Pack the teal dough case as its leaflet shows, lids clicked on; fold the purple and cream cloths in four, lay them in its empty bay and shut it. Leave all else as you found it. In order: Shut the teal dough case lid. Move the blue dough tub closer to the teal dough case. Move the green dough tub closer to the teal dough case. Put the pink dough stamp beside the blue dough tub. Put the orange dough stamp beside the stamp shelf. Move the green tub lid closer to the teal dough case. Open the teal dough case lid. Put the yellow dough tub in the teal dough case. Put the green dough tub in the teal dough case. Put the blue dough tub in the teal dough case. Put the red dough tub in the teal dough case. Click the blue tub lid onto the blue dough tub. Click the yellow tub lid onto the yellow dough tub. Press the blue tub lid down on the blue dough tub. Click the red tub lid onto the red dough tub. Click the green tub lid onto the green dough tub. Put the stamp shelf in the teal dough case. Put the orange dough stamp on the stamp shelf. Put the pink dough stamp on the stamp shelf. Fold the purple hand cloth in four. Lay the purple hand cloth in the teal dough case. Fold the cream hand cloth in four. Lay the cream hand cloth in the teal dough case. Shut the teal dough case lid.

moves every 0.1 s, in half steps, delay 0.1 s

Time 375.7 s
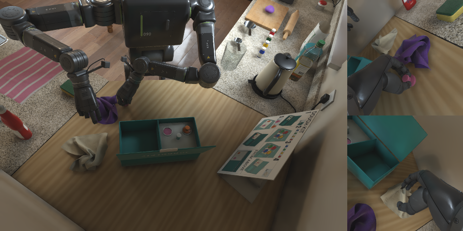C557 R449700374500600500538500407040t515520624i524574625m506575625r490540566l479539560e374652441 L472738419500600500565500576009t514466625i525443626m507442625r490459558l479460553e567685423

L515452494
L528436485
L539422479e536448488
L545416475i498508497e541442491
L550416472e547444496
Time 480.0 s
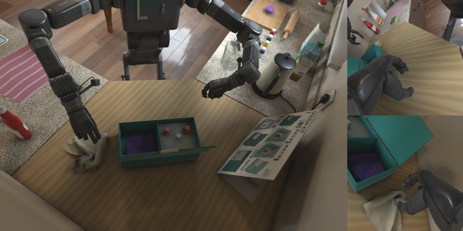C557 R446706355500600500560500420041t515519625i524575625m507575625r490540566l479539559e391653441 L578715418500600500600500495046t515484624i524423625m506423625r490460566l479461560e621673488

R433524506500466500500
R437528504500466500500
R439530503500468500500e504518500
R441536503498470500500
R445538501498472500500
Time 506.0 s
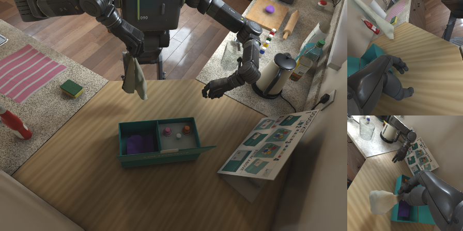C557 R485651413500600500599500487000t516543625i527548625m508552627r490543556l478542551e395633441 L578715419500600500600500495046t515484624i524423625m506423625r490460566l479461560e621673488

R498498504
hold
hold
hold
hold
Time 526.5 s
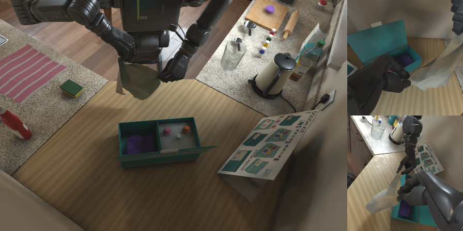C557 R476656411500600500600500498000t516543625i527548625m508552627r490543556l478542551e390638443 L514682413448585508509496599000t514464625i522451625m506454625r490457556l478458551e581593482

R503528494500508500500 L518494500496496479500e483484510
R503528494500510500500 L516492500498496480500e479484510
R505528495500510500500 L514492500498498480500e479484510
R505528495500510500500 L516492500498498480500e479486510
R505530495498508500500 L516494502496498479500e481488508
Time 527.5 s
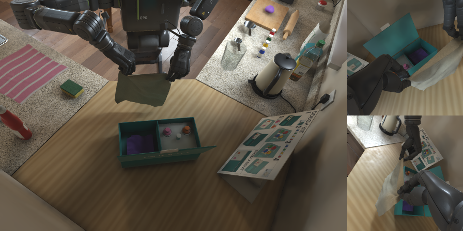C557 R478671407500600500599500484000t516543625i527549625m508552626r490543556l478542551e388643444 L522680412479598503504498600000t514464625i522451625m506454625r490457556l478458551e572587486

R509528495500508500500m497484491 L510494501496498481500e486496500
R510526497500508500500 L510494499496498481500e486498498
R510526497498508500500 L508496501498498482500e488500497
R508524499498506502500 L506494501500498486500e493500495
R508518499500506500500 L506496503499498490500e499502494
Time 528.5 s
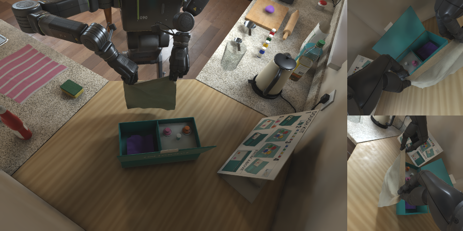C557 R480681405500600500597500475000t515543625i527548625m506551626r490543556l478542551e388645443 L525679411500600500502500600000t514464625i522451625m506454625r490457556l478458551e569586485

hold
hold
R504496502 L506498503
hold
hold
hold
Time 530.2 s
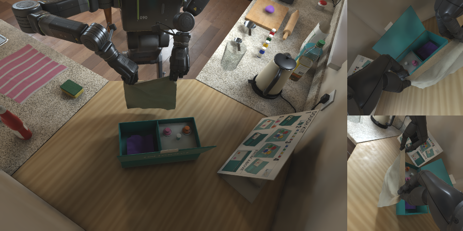C557 R480681405500600500597500475000t515543625i527548625m506551626r490543556l478542551e388645443 L525679411500600501502499600000t514464625i522451625m506454625r490457556l478458551e569586485

R505506491 L505504491e520518482
R506508485 L506504485e516518482
R504512482 L506506481e515520480
R504514480 L505506478498500500500e515522478
R505512478 L504508480e515524476
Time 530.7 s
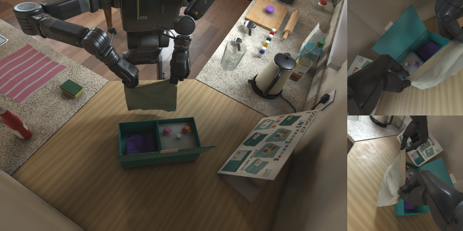C557 R481683401500600500597500475000t515543625i527548625m506551626r490543556l478542551e390646442 L526680407500600501502499600000t514464625i522451625m506454625r490457556l478458551e573590481

R505512478 L504508480e515524478
R505512478500502502500 L505508478e513524477
R506512481 L505506478e513524477
R506510481 L504506480e515524480
R504510482 L506506483e514524482
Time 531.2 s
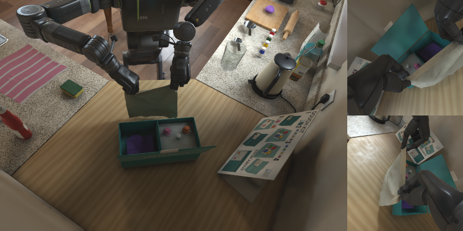C557 R482687396499600500597501474000t515543625i527548625m506551626r490543556l478542551e392647440 L526683401500600500502500600000t514464625i522451625m506454625r490457556l478458551e576596476

R504508486 L505504489500498500500e514522486
R503502492 L503502492e514518488
R502500498
L502498500
hold
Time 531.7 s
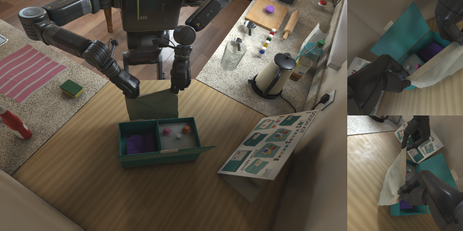C557 R482689393499600500597501474000t515543625i527548625m506551626r490543556l478542551e394648438 L527684399500600500501500600000t514464625i522451625m506454625r490457556l478458551e579600472

hold
hold
hold
hold
hold
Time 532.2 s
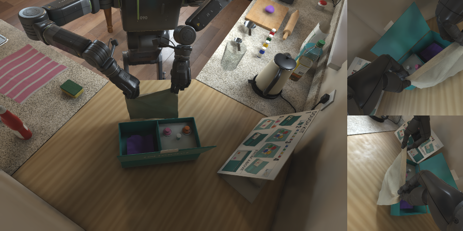C557 R482689393499600500597501474000t515543625i527548625m506551626r490543556l478542551e394648438 L527684398500600500501500600000t514464625i522451625m506454625r490457556l478458551e579600472

hold
hold
hold
hold
hold
hold
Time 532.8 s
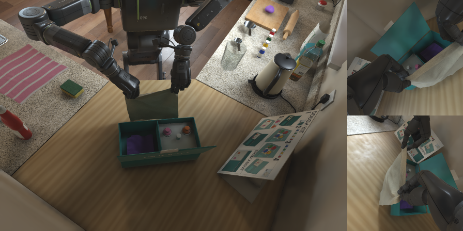C557 R482689393499600500597501474000t515543625i527548625m506551626r490543556l478542551e394648438 L527684398500600500501500600000t514464625i522451625m506454625r490457556l478458551e579600472

hold
hold
hold
R500502504 L502502504
R500506504 L501508506e513514494
R499514506 L501514508e517520490
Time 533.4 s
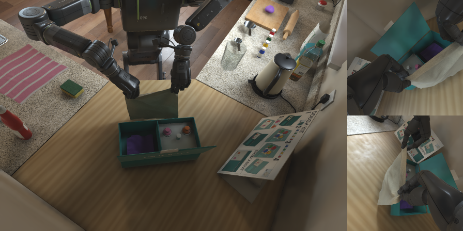C557 R482689393500600500597500474000t515543625i527548625m506551626r490543556l478542551e394648438 L527684398500600500501500600000t514464625i522451625m506454625r490457556l478458551e579600472

R501520508500498500500 L503518510498500502500e519522490
R501524512 L501522512e515520490
R498524516 L500524516e515520490
R498520520 L500522520e515520492
R497520522500502500500e489502509 L499520522e517520494
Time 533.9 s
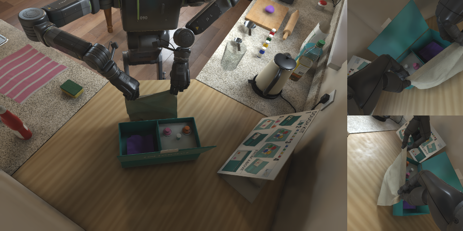C557 R482694395500600500597500475000t515543625i527548625m506551626r490543556l478542551e393650439 L526689400500600499501501600000t514464625i522451625m506454625r490457556l478458551e583605470

R499518524e487500510 L499520526e521524492
R499516526 L501518528e525526493
R499516526498502500500 L500516530e521522494
R499516526 L498516530e510512497
R499516528500502500500 L498518530e504506498
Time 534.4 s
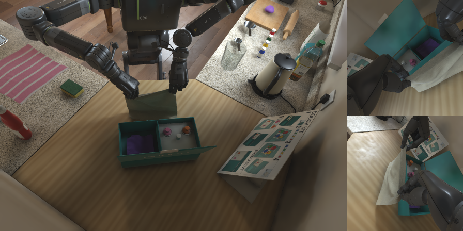C557 R481698400500600500597500474000t515543625i527548625m506551626r490543556l478542551e390651441 L526694406500600499501501600000t514464625i522451625m506454625r490457556l478458551e587610469

R497516528 L496518530e502504498
R497518528 L498518530500502500500e502504498
R497518526 L498518530
R499516526 L501518528
R499516524500502500500 L499520528
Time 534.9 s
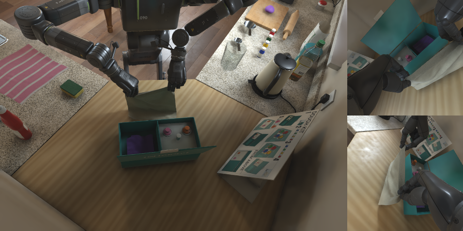C557 R480703406500600500596500473000t515543625i527548625m506551626r490543556l478542551e387652444 L525698412500600499502501600000t514464625i522451625m506454625r490457556l478458551e588611468

R499518526 L499520528
R499518526 L499520528500502500500
R499518526 L499518528
R499518526 L499518528
R497518526500502500500 L499518526
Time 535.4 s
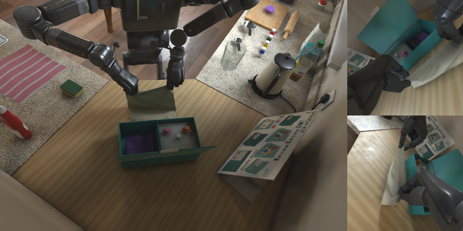C557 R480707411500600500596500472000t515543625i527548625m506551626r490543556l478542551e385654446 L524703418500600499503501600000t514464625i522451625m506454625r490457556l478458551e589613467

R497518526 L499520528e499508494
R499518526 L499520528500502500500e498506496
R499518526 L499520528e499508494
R499518526 L499520526500502500500e501512492
R497518526500502500500 L499518526e501512492
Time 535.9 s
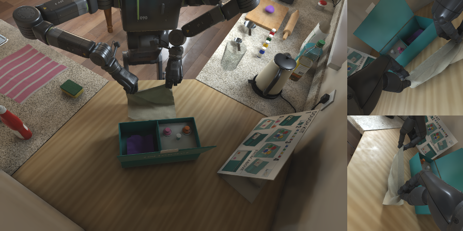C557 R479712417500600500596500472000t515543625i527548625m506551626r490543556l478542551e383656448 L523708424500600499503501600000t514464625i522451625m506454625r490457556l478458551e588616466

R499520526 L499520526500502500500e501512492
R499520526 L499520528500502500500e501512492
R499518526 L499518528
R497518526 L499518528500502502500
R497518528500502500500 L499520528
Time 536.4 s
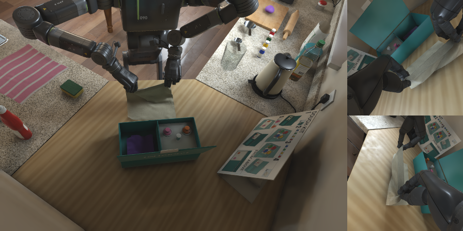C557 R479717422500600500596500471000t515543625i527548625m506551626r490543556l478542551e381658450 L523713430500600499505501600000t514464625i522451625m506454625r490457556l478458551e588619463

R499518528 L501520528500502500500
R499516528 L499518528500504500500
R499516526 L499516528500504500500
R497514526 L499516528500504500500
R499516528 L498518530500504500500e493512489
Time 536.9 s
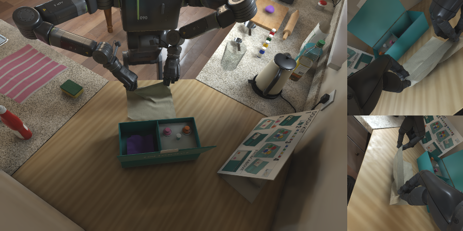C557 R478722428501600500595500470000t515543625i527548625m506551626r490543556l478542551e380660452 L522718436499600499507501600000t514464625i522451625m506454625r490457556l478458551e588623461

R499514528 L498516530500504500500
R499514528 L498516530500504500500
R497512526 L499514528500504500500
R497510524 L501512524500504500500
R498508518 L500508520
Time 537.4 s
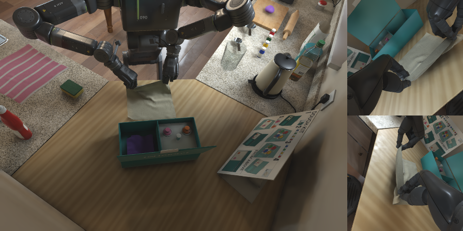C557 R477725434501600500595499470000t515543625i527548625m506551626r490543556l478542551e378661453 L521722442500600499510501599000t514464625i522451625m506454625r490457556l478458551e587627459

R500506514 L502506514500502500500
L501502508
hold
hold
hold
R502496498500500502500 L504498498
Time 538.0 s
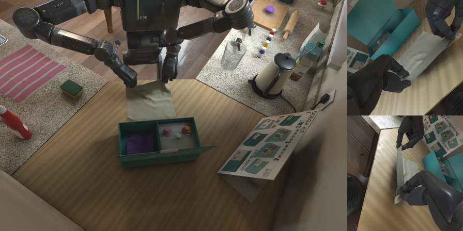C557 R477727437501600500595500470000t515543625i527548625m506551626r490543556l478542551e378662454 L521724445500600499512501599000t514464625i522451625m506454625r490457556l478458551e587629458

R505494495 L505496493502498500500
R508492487500498502500 L508494485
R510492483500498502500 L509494479502496500500
R511492479500496504500e515488480 L511496473502496500500e503486508
R511492475500496504500 L512496469504496498500e503486508
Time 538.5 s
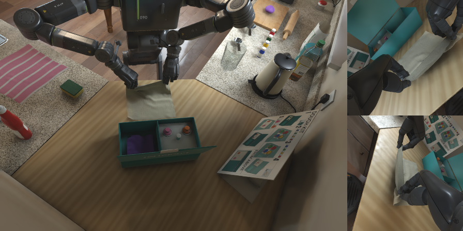C557 R478726434499600500596501471000t515543625i527548625m506551626r490543556l478542551e379662453 L522723442500600501510499600000t514464625i522451625m506454625r490457556l478458551e588628459

R511494473500496504500 L512496467504496498500e513500508
R512494471502496504500 L512496467504494498500e524516505
R511498473502494504500 L512498469504496500500
R512498471500494504500 L514500467504496500500
R511502473500494504500 L512504467504496500500
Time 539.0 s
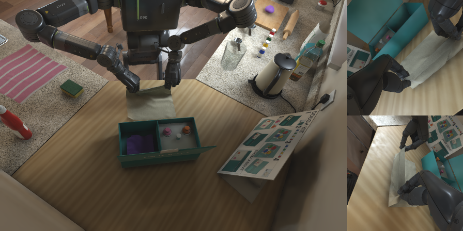C557 R480725427496600501597504475000t515543625i527548625m506551626r490543556l478542551e383659447 L524723434500600505506495600000t514464625i522451625m506454625r490457556l478458551e591628460

R511504473500494504500 L512506467504496500500
R511506473502494504500 L512508469506496501500e510516501
R512506471502492504500 L512508469506496501500e512528499
R514506471500492504500 L514510469506496499500e508528497
R513508473500492504500 L514512471504496498500e504514497
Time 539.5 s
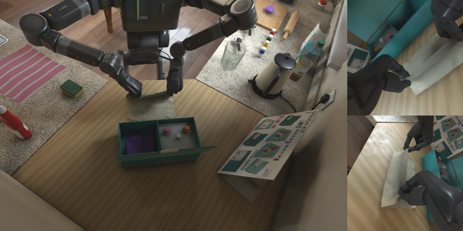C557 R482727420493600502598508481000t515543625i527548625m506551626r490543556l478542551e388660443 L527725426500600509503491600000t514464625i522451625m506454625r490457556l478458551e593631461

R511510473499494506500 L512512471504496500500
R509512473501494506500 L510514471504496500500
R509512473499492506500 L510514471504496500500
R509512475500492504500 L509516473504496500500
R509514475500492504500 L509516473504498500500e501524494
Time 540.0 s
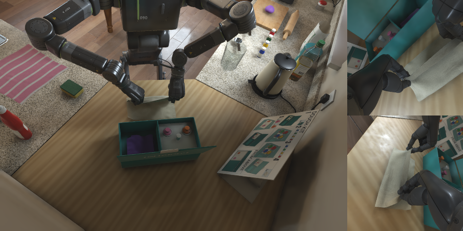C557 R485730413488599501598512487000t515543625i527548625m506551626r490543556l478542551e394660438 L529729418500599513500487599000t514464625i522451625m506454625r490457556l478458551e592634460

R509514475500492504500 L509518473504498500500e505536495
R509516475499492506500 L509520475504496500500e505536495
R509514477499494506500 L509522477
R509514479499494506500 L507518479502498500500
R506514483500496504500 L506518483502498500500
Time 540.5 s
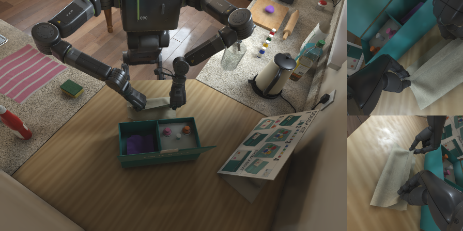C557 R486734407484599500598516493000t515543625i527548625m506551626r490543556l478542551e400662434 L531734412499599516497484599000t514464625i522451625m506454625r490457556l478458551e593641458

R505510489500496504500 L503514488
R503506492 L503510492
R502502496
hold
hold
